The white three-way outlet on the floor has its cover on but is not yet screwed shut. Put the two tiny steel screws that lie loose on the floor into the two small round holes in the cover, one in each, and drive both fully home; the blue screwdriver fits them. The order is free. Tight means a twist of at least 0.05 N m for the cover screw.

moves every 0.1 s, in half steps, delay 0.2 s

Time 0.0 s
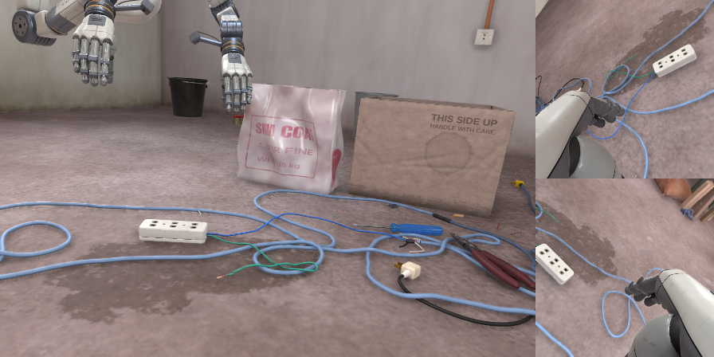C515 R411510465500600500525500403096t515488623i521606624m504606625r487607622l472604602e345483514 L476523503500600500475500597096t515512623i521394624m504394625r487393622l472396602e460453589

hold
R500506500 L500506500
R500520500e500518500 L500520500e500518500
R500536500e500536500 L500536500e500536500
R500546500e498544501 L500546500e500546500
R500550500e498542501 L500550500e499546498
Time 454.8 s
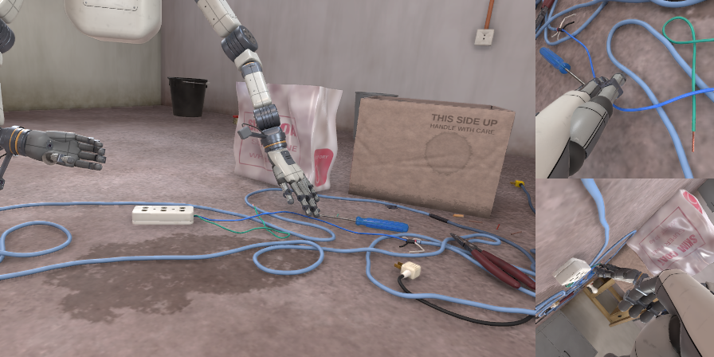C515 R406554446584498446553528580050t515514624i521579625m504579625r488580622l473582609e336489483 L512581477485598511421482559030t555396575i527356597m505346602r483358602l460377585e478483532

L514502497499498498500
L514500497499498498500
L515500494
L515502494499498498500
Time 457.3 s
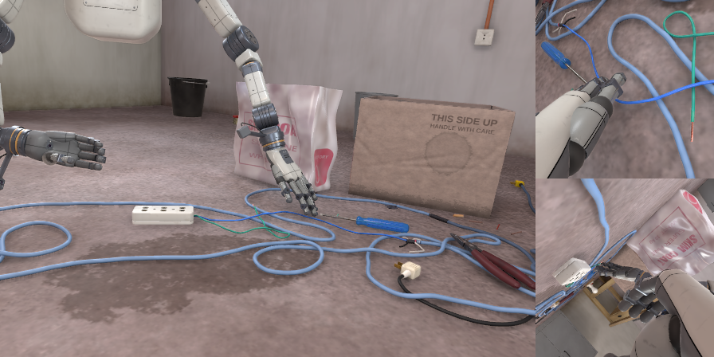C515 R406554446584498446553528580050t515514624i521579625m504579625r488580622l473582609e336489483 L511581480485598511421481558030t555396575i527356597m505346602r483358602l460377585e479483534

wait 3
L501500502500498500500
L502500504
L505500502
L508500498
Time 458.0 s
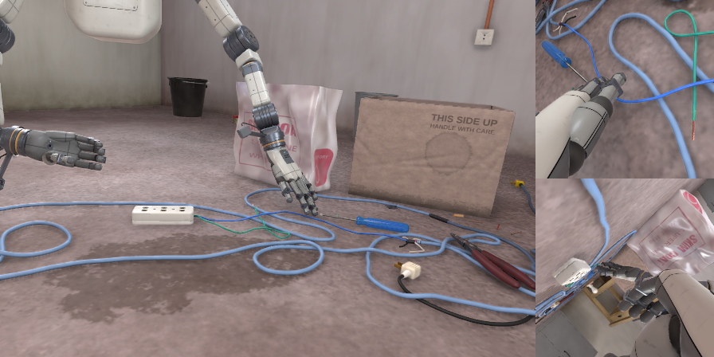C515 R406554446584498446553528580050t515514624i521579625m504579625r488580622l473582609e336489483 L511581480484598511420481557030t555396575i527356597m505346602r483358602l460377585e479482535

L511500496499498498500
L511502496
L513502495
L515500494499500498500
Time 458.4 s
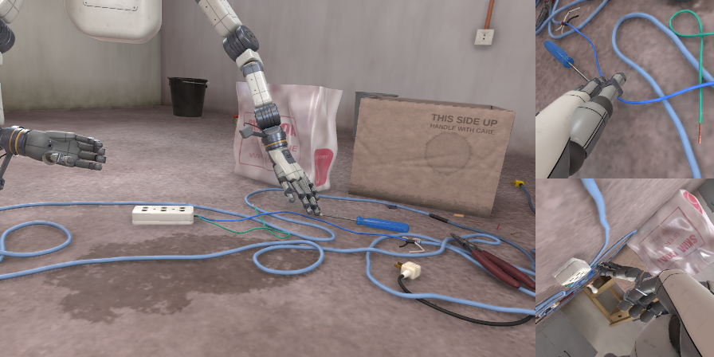C515 R406554446584498446553528580050t515514624i521579625m504579625r488580622l473582609e336489483 L513581480485598511420481557030t555396575i527356597m505347602r483358602l460377585e479482534

L515500494
L513502495499498498500
L508502498
hold
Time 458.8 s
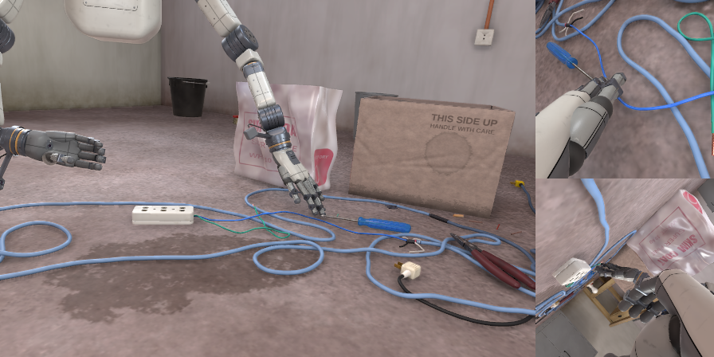C515 R406554446584498446553528580050t515514624i521579625m504579625r488580622l473582609e336489483 L516581479485598510419482557030t555396575i527356597m505347602r483358602l460377585e479482530

hold
hold
L496488505
L489474504496496502500
L484464484481476511500
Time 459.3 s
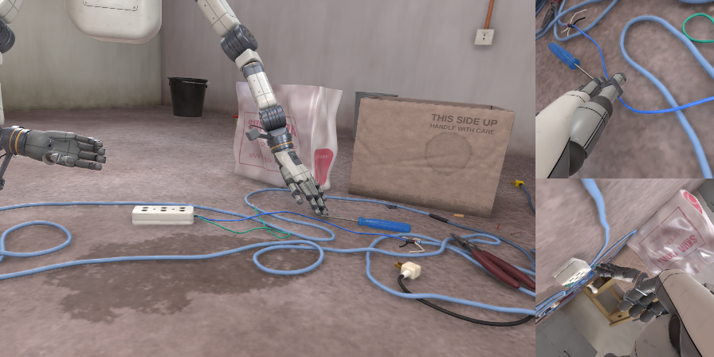C515 R406554446584498446553528580050t515514624i521579625m504579625r488580622l473582609e336489483 L517581478486599510419483556030t555396575i527356597m505347602r483358602l460377585e478482529

L482464460464454522500e506496527
L486470450459444529500e496504514
L487476452458442532500e484514509
L492478456457440533500e479518507
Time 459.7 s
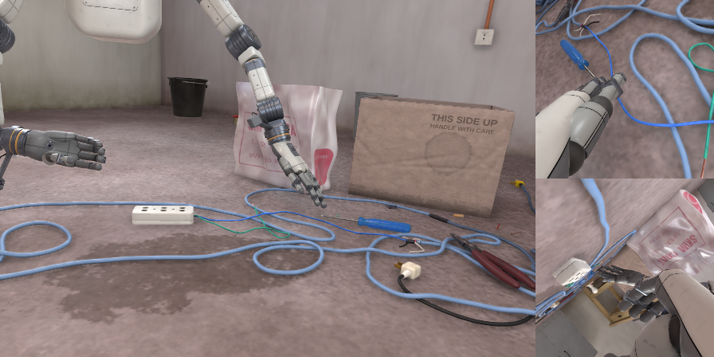C515 R406554446584498445553528580050t515514624i521579625m504579625r488580622l473582609e336488483 L514574474478597493412483543030t555396575i527356597m505347602r483358602l460377585e481481537

L500474459457440530500
L507472462458442532500
L510470465458442532500
L516470471460442531500
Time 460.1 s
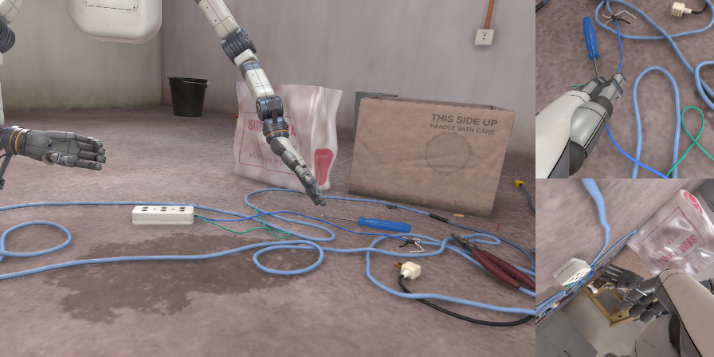C515 R406554446584498445553528580050t515514624i521579625m504579625r488580622l473582609e336488483 L512568463469582452405470509030t555396575i527356597m505347602r483358602l460377585e476485539

L520470475458440532500
L526468481458440532500
L529468486458440532500
L533470493458440532500
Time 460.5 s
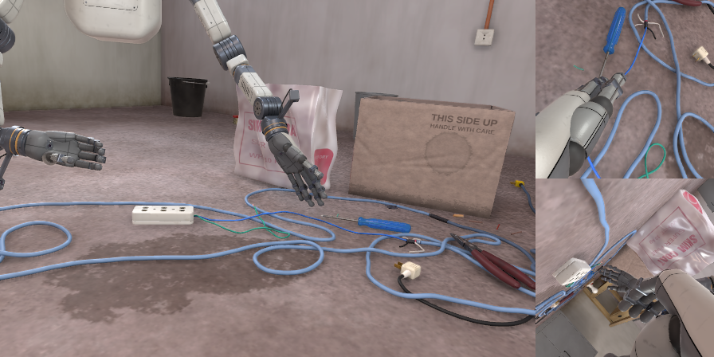C515 R406554446584498446553528580050t515514624i521579625m504579625r488580622l473582609e336488483 L516561455482555418418446483030t555396575i527356597m505347602r483358602l460377585e470489539

L534472500457440530500
L535476506460440531500
L536480512458440532500
L536482519458442532500
